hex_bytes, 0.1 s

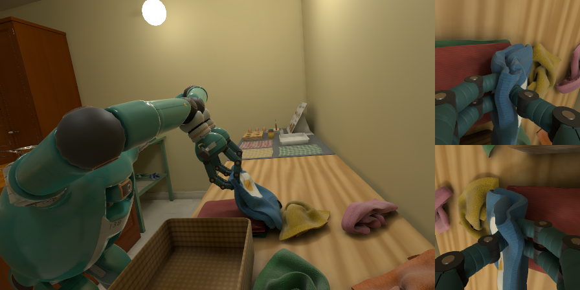R 20 220 616, 48 87 -7, -86 49 14, 2, tips 0 -5 144, 12 15 146, -12 15 146. L 32 221 722, 47 88 -9, 86 -48 -14, 3, tips 0 7 145, 12 -13 146, -12 -14 146. Base. Camera 1156, -2 18 98, 99 12 0

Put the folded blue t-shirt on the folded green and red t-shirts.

800846809800800800FFD8008008008008008008008008008077C48037D3808808FFF800800800800800800800800800800800800
